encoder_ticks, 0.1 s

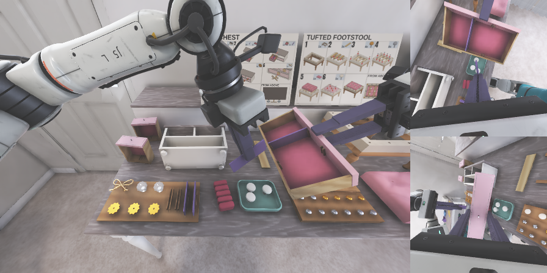R joints 78 81 -63 96 -38 88 -159, 401 -282 264, 0 82 -58, 0 -58 -82, 49. L joints 99 14 -73 101 -77 82 27, 366 -98 247, 0 -41 -91, -90 -39 18, 3. Torso joints 293. Base. Head 0 42. Camera 154 0 489, 74 0 -67, 0 -100 0
2936,2972,1335,3141,1616,3045,236,49,3176,2202,1218,3200,1167,2986,2351,3,293,0,0,2048,2049,2527

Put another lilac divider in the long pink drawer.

2935,2973,1335,3140,1618,3044,234,40,3182,2149,1255,3146,1155,2962,2203,0,293,0,0,2048,2049,2526
